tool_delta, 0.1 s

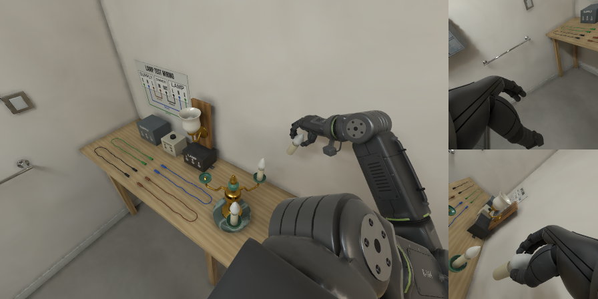R 235 377 478, -6 94 35, -57 -32 76, 24, tips 13 21 104, 20 56 105, 5 58 105, -8 36 47, -18 35 43. L -462 497 -110, 16 96 22, 80 0 -60, 65, tips 13 -1 104, 20 -78 106, 5 -78 105, -8 -34 55, -18 -33 50. Base. Head -53 41. Camera 1596, 0 66 75, 100 0 0

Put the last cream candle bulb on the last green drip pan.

R522544505494510484485t501515496i499494499m501493498r500500499l500500500 L500500500500500500499t500500500i500501500m500500500r500500500l500500500 B500500500
